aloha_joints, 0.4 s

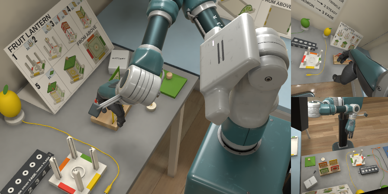R joints 121 35 -102 141 -98 99 -50, 377 -74 323, 0 1 -100, 88 -47 0, 47, tips 15 15 124, 24 77 126, 6 78 125, -10 40 66, -21 39 59. Torso joints 749. Base. Camera 40 424 1092, 28 -58 -76, -90 -43 0
[2.106, 0.618, -1.780, 2.457, -1.705, 1.726, -0.878, 0.49, 0.015, 0.015, 0.124, 0.024, 0.077, 0.126, 0.006, 0.078, 0.125, -0.010, 0.040, 0.066, -0.021, 0.039, 0.059, 0.749, 0.000, 0.000, 0.000]

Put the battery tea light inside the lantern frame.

[2.051, 0.870, -1.970, 2.518, -1.886, 1.755, -0.845, 0.49, 0.015, 0.016, 0.124, 0.024, 0.078, 0.126, 0.007, 0.077, 0.125, -0.010, 0.040, 0.067, -0.021, 0.039, 0.059, 0.749, 0.000, 0.000, 0.000]
